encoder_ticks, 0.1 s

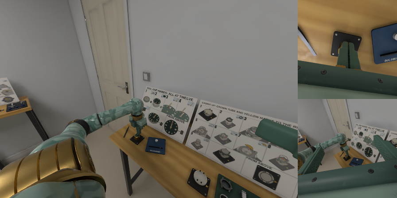R joints 83 32 -42 142 -134 64 26, 333 30 1331, 31 95 -7, 95 -31 -1, 110. L joints 9 67 3 103 108 -120 64, 392 501 929, 5 1 -100, 20 -98 0, 1. Torso joints 339. Base. Camera 124 71 1408, 57 70 -43, 77 -64 0
2991,2413,1575,3661,522,2771,2344,110,2150,2809,2078,3225,3277,685,2774,1,339,0,0,2048

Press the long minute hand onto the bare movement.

2991,2413,1575,3661,522,2771,2344,110,2153,2810,2076,3224,3278,684,2775,8,339,0,0,2048
